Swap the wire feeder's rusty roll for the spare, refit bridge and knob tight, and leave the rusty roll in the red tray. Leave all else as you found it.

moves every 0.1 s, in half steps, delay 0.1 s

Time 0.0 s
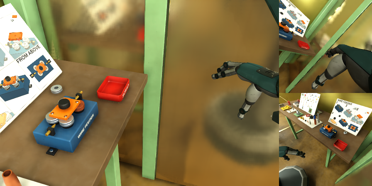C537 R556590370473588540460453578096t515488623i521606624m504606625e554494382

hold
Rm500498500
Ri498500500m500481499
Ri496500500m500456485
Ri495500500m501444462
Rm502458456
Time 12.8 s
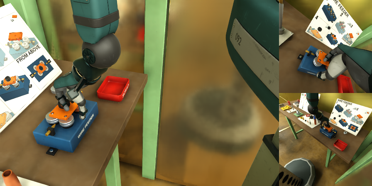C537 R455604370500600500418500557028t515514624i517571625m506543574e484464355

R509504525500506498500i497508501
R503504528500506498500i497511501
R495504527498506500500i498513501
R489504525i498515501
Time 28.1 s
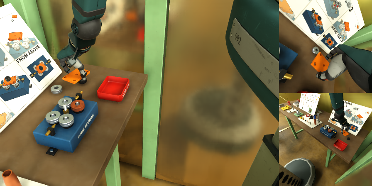C537 R444611426513598518415502552032t515513624i516576625m507544563e494482372

R498542559502506502500
R500536534
R501530512t502515498i501486497m500501500
R500518502t500505500i500495500m500501500
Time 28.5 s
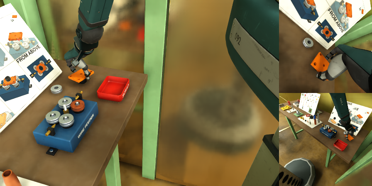C537 R444620439513598517418501557032t515513624i516576625m507544563e497498375

R500506500500500500500t500499500i500501500m500499500
Rt500497500i501503500m500499500
Rt500495500i501505500
Rt500494500i500508500m500499505
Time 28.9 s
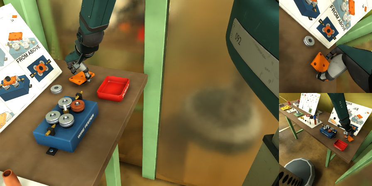C537 R444622439513598517418501557036t515511624i516579625m507544563e497500375

Rt500497500i499506500m500500506
Rt500499500m500501507
Rt500501500m500500506
Rm500500505
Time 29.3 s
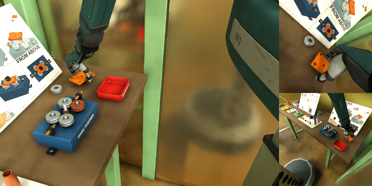C537 R444622439513598517418501557043t515507624i515585626m507544569e497500375

Rt500501500
hold
hold
R500486500m500500501
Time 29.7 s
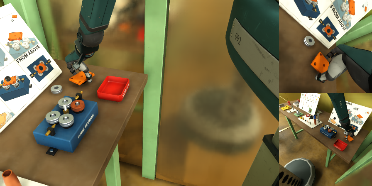C537 R444622439513598517418501557042t515508624i515586625m507544574e497500375

R500472498500502502500
R503462490499506506500
R508462479495512509500t500504500i500495500
R513466470492520515500
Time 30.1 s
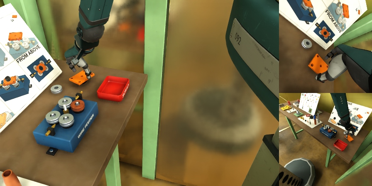C537 R445615437510598515420498561041t515508624i515585625m507544574e497491375

R516476462490524519500t500504500
R516482460490526521500t500504500i500495500
R515482458491526523500i500495500
R515482458489526523500t500503500
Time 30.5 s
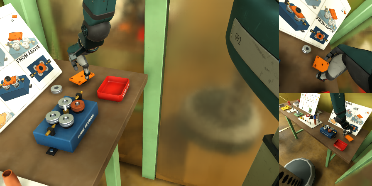C537 R447611430498600509432492573033t515513624i515579626m507544574e497484375

R517484458488526521500t500504500
R517484458488524521500i500495500m500500499
R515484458489524523500t500502500i500500499m499500500
R515486458489524523500i500501500
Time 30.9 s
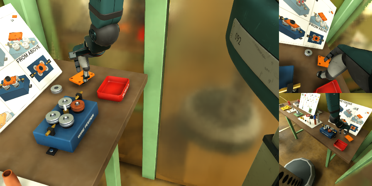C537 R451607419480598502451488587027t515517624i515574625m506544574e496476374

R517486456489524523500
R517490456487524524500
R517494456487522524500
R515498456487522524500
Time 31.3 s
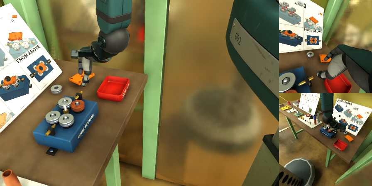C537 R453604411465593498468489594028t515517624i515577625m506544574e496473373

R515498456487522526500
R517500454487522526500
R517502454487520526500
R515506454485520526500
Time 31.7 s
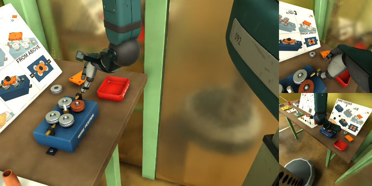C537 R456604401447585497485494599028t515517624i515577626m506544574e495474372

R515508454485520526500
R517510454485518526500
R515516454485518526500
R504522461486512522500
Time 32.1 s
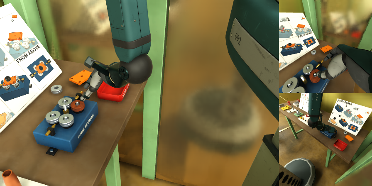C537 R459605391431572497500504600028t515517624i515577626m506544574e492479371

R493526471490506515500
R482526484495502509500
R475524493498498504500
R478518498500496500500
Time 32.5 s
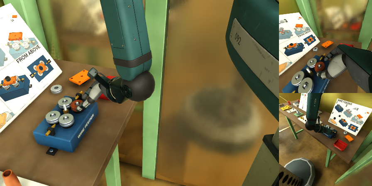C537 R457610386424565495503510599028t515517624i515577626m506544574e489487369

R484512500
R492506499
hold
R500500500500500500500
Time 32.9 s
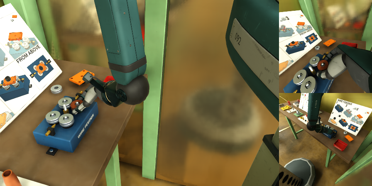C537 R454612386424565494501511599028t515517624i515577626m506544574e488490367

Rt500505500i500495500
hold
Rt500505500i500495500
Rt500501500i500499500
Rt500505499i500496499m501500499
Rt501511498i501490498m501500497
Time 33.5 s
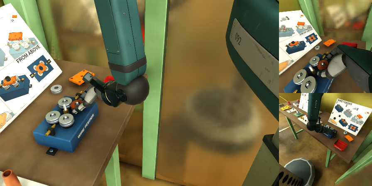C537 R454612386424565494501511599023t515520625i515571625m506544574e488490367

Rt501516496i502485496
Rt501516497m500500497
Rt501517497i501486497m500500497
Rm500500497
Rm500500497
R500492500m500500497
R500486500
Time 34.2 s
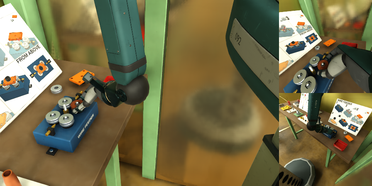C537 R454612386424565494501510599021t515521625i515570625m507544568e488490367

R500478502m500500497
R500472500
R500470500
R500472500i502485496m500501498
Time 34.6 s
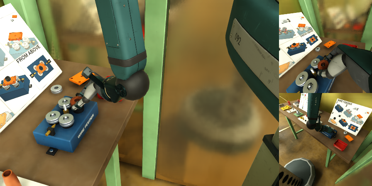C537 R454608386424565494501510599021t515521625i515570625m507544565e488486367

R500482500
hold
hold
hold
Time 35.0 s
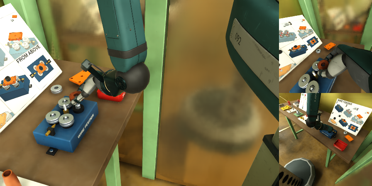C537 R454604386424565494501511599021t515521625i515570625m507545563e488482367

hold
R505496509500502500500
R513494523500506498500
R527498545502510498500
R537502564504514496500
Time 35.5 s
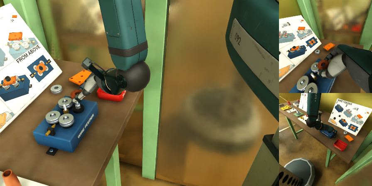C537 R455604388425565495503511599021t515521625i515570625m507545563e489481368

R543508576501516494500
R545514581501516494500
R547522583502516496500
R549526583502516496500
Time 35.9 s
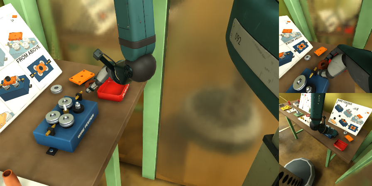C537 R464606404427568504514509599021t515521625i515570625m507545563e498482376

R547528579501514494500
R542528570501512494500
R534524551502508496500
R522516532502506498500
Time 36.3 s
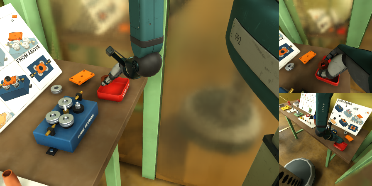C537 R473612420430570512524508597021t515521625i515570625m507545563e507487382

R512506515
R507500505
hold
hold
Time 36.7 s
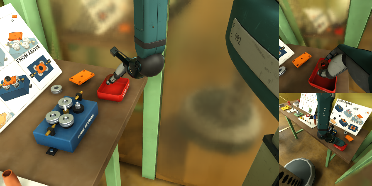C537 R476614425431571514527507596021t515521625i515570625m507545563e509490384

hold
R502512500
R504526502500502500500
R504538500
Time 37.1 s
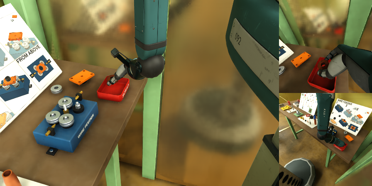C537 R476616425431571515527507596021t515521625i515570625m507545563e509491384

R502542500
R500536500
R500526500500500500500t500512498i502489498
Rt500504499i501496499
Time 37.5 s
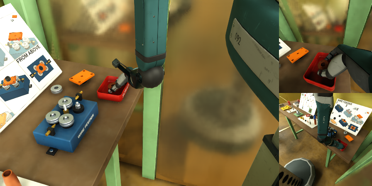C537 R476625425431571515528507596021t515521625i515570625m507545563e510500384

R502504500t500499500i500501500
Rt500497500i499504500
Rt501496500i499506500
Rt501496500i499509501m500499505
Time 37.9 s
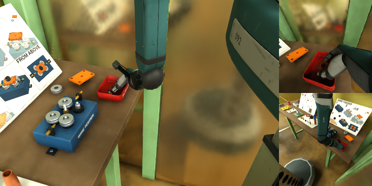C537 R476625425431571515528506596026t515517625i516571625m507545563e510500384

Ri499510501
Rt500499500i499510501m500499511
R500504498t500501500i499510500m500500509
Rm499501510
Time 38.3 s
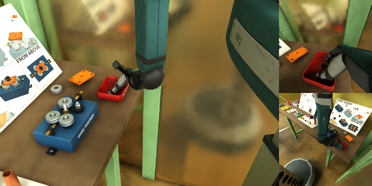C537 R476625425431571515528506596030t515515625i516576625m507543571e510500384

hold
Ri498505500m499501504
Rm500501503
Ri498504500
hold
Rm500499499
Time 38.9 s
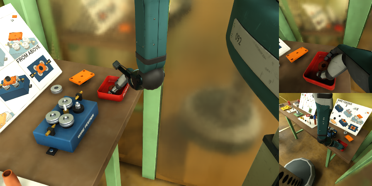C537 R477625425431571515528506596031t515516625i516579625m506544580e510500384

hold
R500502498i498503501m501499498
R500492498
R498476500i498502500m501500498
R496458500i500499500m500500497
R492450499500498498500t500501500i501501500m500500496
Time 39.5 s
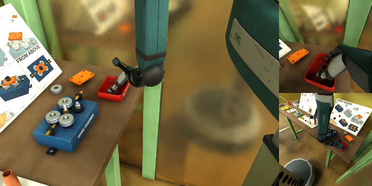C537 R476621425431571515528507596032t515516625i514582626m507543578e510498384

R470458501499492494500t500499500i501498500
R446474502501484490500
R422482505503478488500
R404484505502472484500
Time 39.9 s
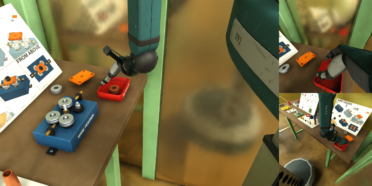C537 R466613425434575508517504598031t515515625i515580626m507543574e505488381

R396488504502470482500
R394494504502470484500
R394502504504472483500
R398508501504472483500
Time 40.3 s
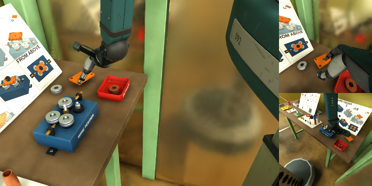C537 R447612426443582498499502600031t515515625i515580626m507543574e499487377

R403512501504474483500
R412514502505476487500
R434514501503482492500
R460510500501490494500
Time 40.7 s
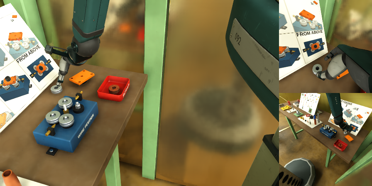C537 R427615426454588490480500598031t515515625i515580626m507543574e492494371

R482504502
R496500500502498500500
hold
hold
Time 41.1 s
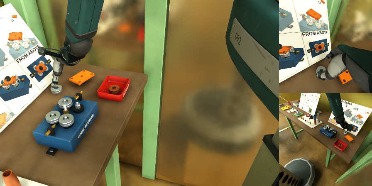C537 R424616426456589489476500597031t515515625i515580626m507543574e491498370

hold
R502510500499506506500
R504522500497510510500
R504534500497510512500
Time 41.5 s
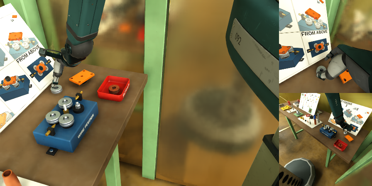C537 R424618426453588490479500598031t515515625i515580626m507543574e491499370

R504538500497510512500
R504536500499506508500
R502526500
hold
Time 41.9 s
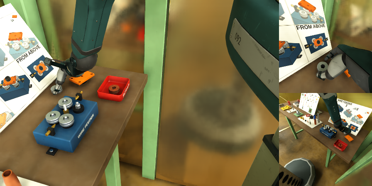C537 R424625426447584492484500599031t515515625i515580626m507543574e492507369

R500504500
Ri500499500
Rt499510500i500489500
Rt500504499i501495499
Rt500509499i501491499m500500497
